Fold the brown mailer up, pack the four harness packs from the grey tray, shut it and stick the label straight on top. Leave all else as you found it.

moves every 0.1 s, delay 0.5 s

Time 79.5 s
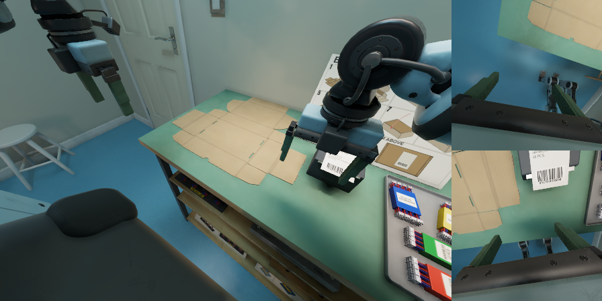C544 R547567306500600499585499447110e596521248 L433545337500600501585500447110e373505291 E532544

hold
B500501500
B502504499
B504508499
B505512498
B507516498
B508519497
B509522497
B511525496
B513528496
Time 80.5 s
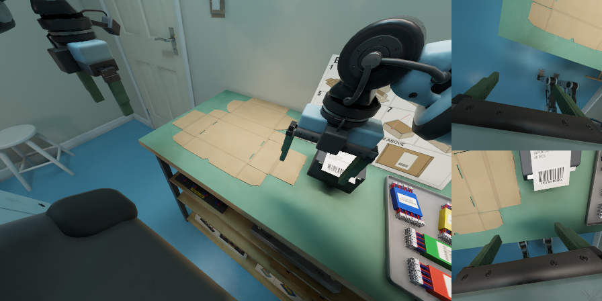C544 R547567306500600499585499447110e595521248 L433545337500600501585500447110e373505291 E532544

B514531496
B514533496
B515535495
B516536495
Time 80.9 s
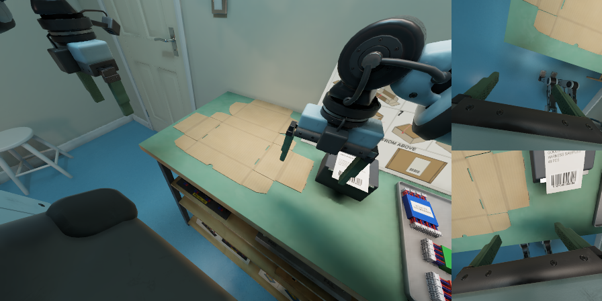C544 R547567306500600499585499447110e595521248 L433545337500600501585500447110e373505291 E532544

B516537494
B516537494
B516537495
B516537495
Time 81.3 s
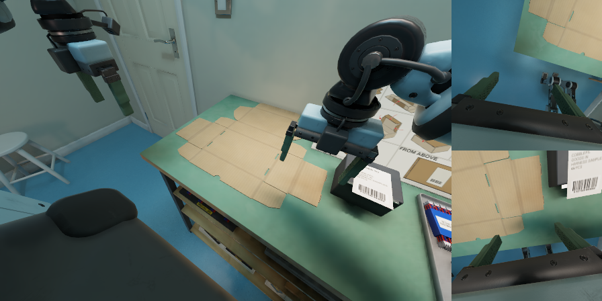C544 R547567306500600499585499447110e595521248 L433545337500600501585500447110e373505291 E532544

B516537495
B516536495
B515534495
B515533495
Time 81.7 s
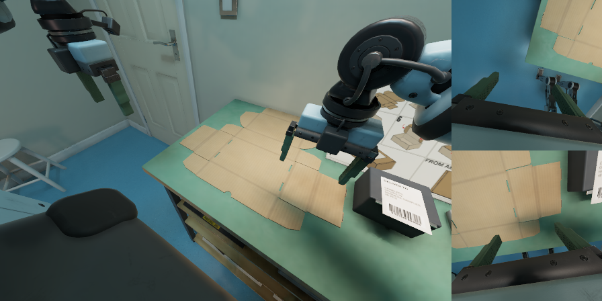C544 R547567306500600499585499447110e596521248 L433545337500600501585500447110e374505290 E532544

B514531495
B512528496
B511525497
B510522497
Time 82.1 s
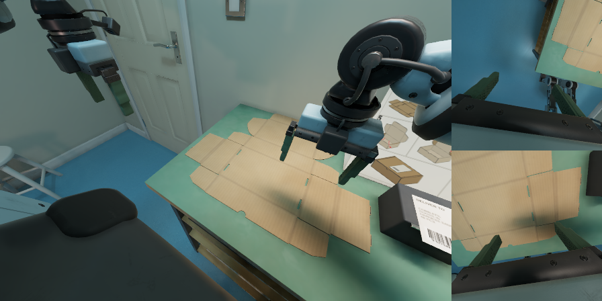C544 R547567306500600499585499447110e596521248 L433545337500600501585500447110e374505290 E532544

B508519497
B506516497
B505512498
B503507499
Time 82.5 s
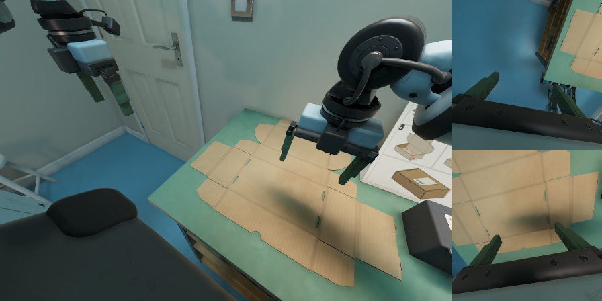C545 R547567306501600499585499447110e596521247 L433545337500600501585500447110e374505290 E532544

B502503500
hold
hold
hold
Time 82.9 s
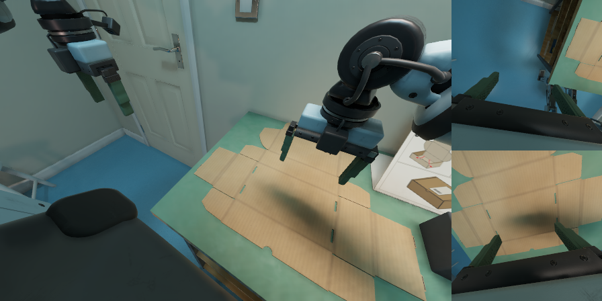C544 R547567306500600499585499447110e596521248 L433545337500600501585500447110e374505290 E532544

hold
E490502
E464506
E432512
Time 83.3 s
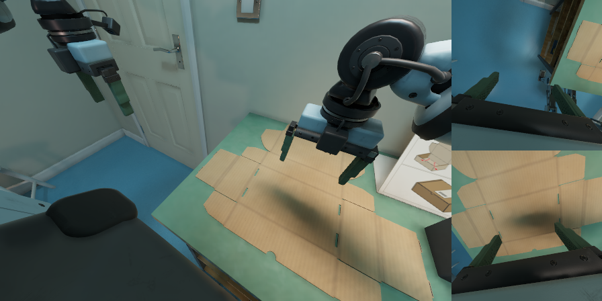C544 R547567306500600499585499447110e595521248 L433545337500600501585500447110e373505291 E532544

E406516
E398518
E411516
E442510
hold
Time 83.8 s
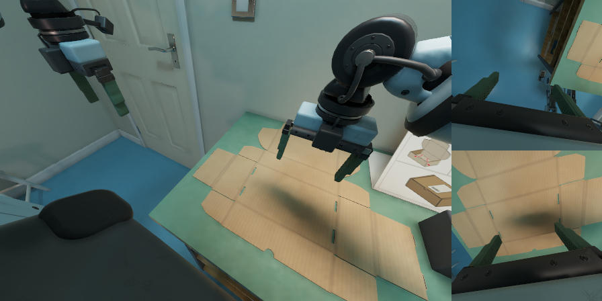C545 R543567308500600499587499451110e595521252 L428545334500600501587500451110e371505285 E529545

hold
hold
hold
hold
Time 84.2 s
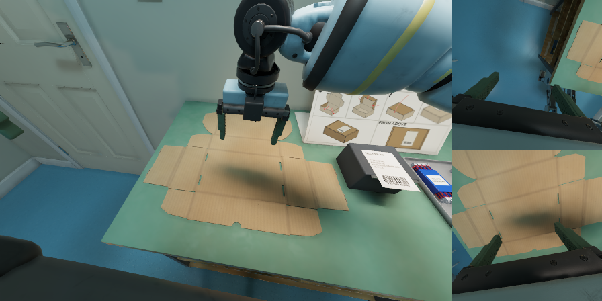C549 R506566321501600500600499493110e577520292 L391543294500600501600500493110e361504225 E504549

hold
hold
R499500499
R497501498499501502500
R494502496497502504500
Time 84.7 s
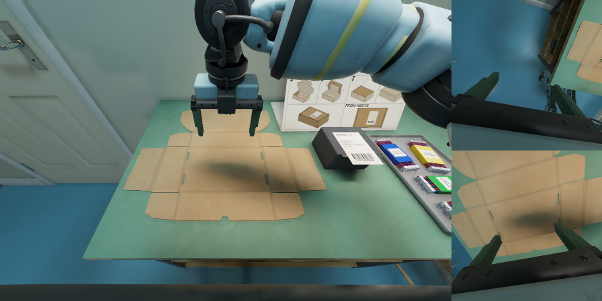C550 R501566321501600500600499499110e573520297 L388543288500600501600500499110e362504217 E500550

R491502493496503505500e502502500
R487502490495504507500e502502500
R483502488493506509500e501505501
R480502485491507511500e502505501
R477500483489509512500e503507501
R475497481486511514500e502509502
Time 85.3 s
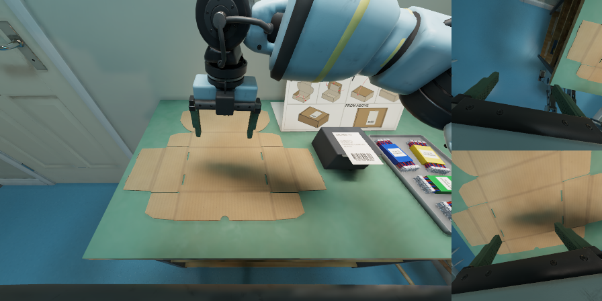C550 R499566320497600497600503497110e573521297 L388543288500600501600500499110e362504217 E500550

R473494480484512515500e505510501
R471490479482513516500e503510502
R470487478479515515500e505512501
R469481479476517516500e505511501
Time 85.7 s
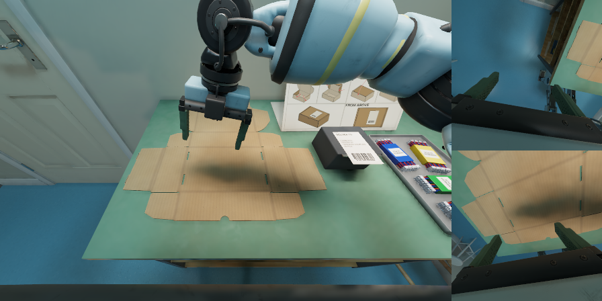C550 R491567314482597487598517486110e574522297 L388543288500600501600500499110e362504216 E500550

R469476482473518516500e505513501
R471472486470519515500e505515501
R472467490467520514500e504515501
R475463496464521514500e504517501
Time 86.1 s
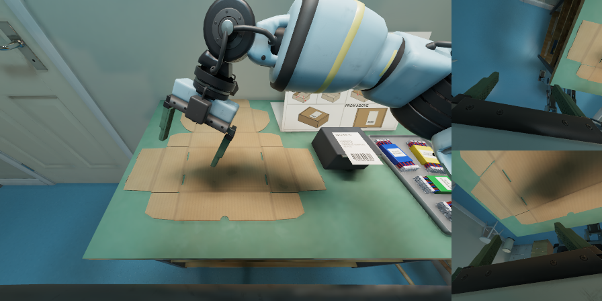C550 R479564305457585469587531462110e575526298 L388543288500600501600500499110e362504217 E500550

R479462504461522513500e507517500
R482461512457522511500e505517500
R487463520454521510500e504518500
R491468528452520510500e505520499
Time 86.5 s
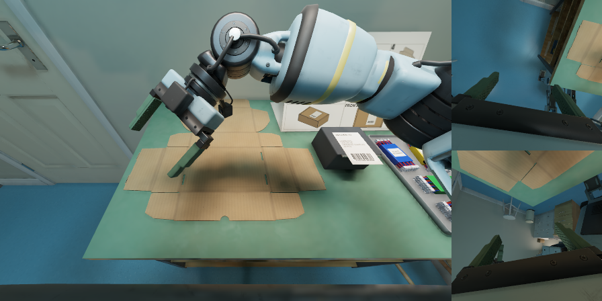C550 R464551297426551455561521424110e577533299 L388543288500600501600500499110e362504217 E500550

R496474536450520509500e507519498
R500481541449519508500e506517498
R503488542452518506500
R505492537456517504500
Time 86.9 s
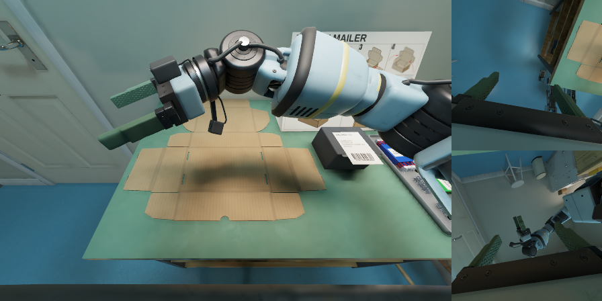C550 R456536300409515462535480409110e579538299 L388543288500600501600500499110e362504217 E500550

R506495530461516502500
R506501524464516499500
R508509520465516496500e505485499
R510517516467515494500
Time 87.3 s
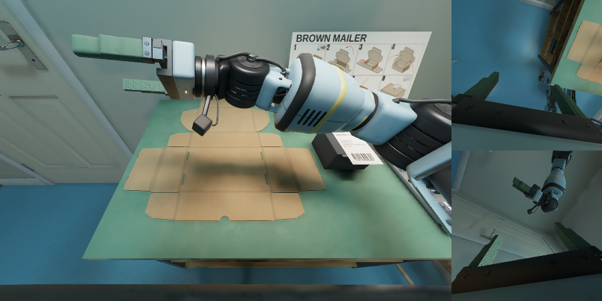C550 R455526316402484492517422440110e581545298 L388543288500600501600500499110e362504217 E500550

R513525511467515492500
R516530506468515491500e505485498
R519535500469515489500e504488498
R522537494470515487500
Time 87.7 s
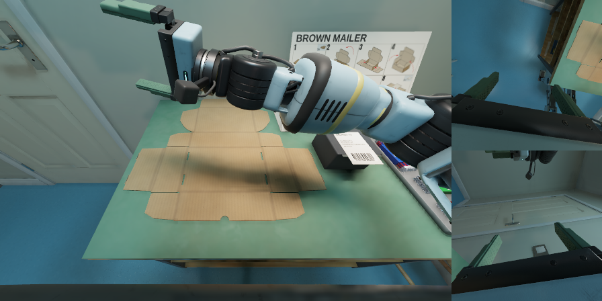C550 R458526330405491529508400497110e585541297 L388543288500600501600500499110e362504217 E500550

R525538488472515486500
R529539483473514484500
R532537479475513483500
R534534476478512483500
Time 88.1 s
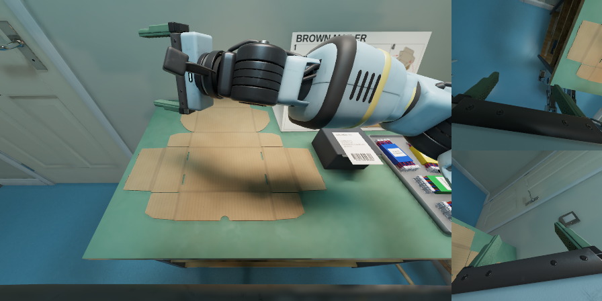C550 R464536333413518546501408539110e587536297 L388543288500600501600500499110e362504217 E500550

R536531473479512482500
R536527471481511482500
R535523470483509482500
R533519470484508483500
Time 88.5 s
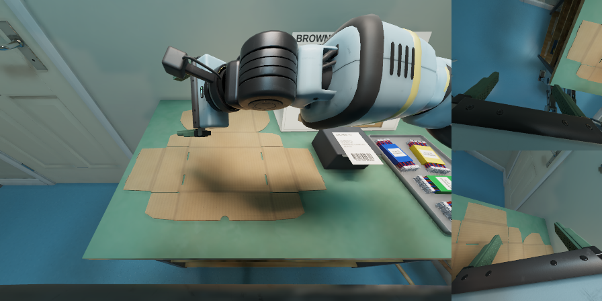C550 R477555325435560546496436577110e590529295 L388543288500600501600500499110e362504217 E500550

R528515470485507484500
R523511472487505486500
R520509473488503488500
R518507476489503489500
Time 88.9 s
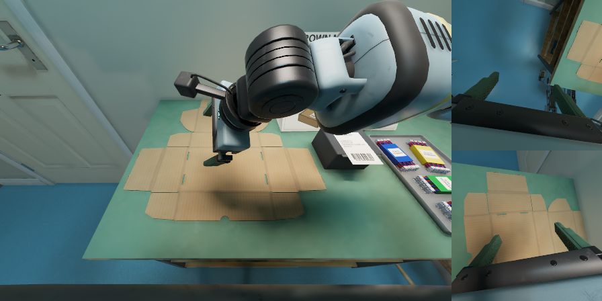C550 R493567313461586534496462593110e592524294 L388543288500600501600500499110e362504217 E500550

R515505479491502490500
R513503482493502491500
R511502486494501493500
R508501489495501495500
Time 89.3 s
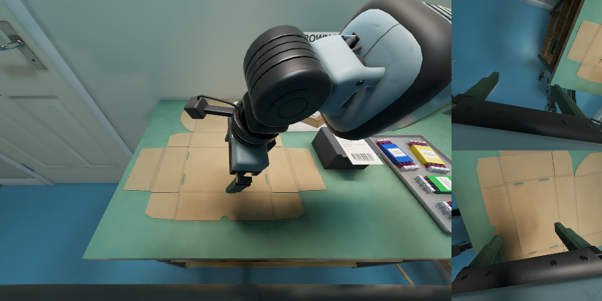C550 R503572302481596519498480598110e591522293 L388543288500600501600500499110e362504217 E500550

R506501492497501496500
R504500495498500497500
hold
hold
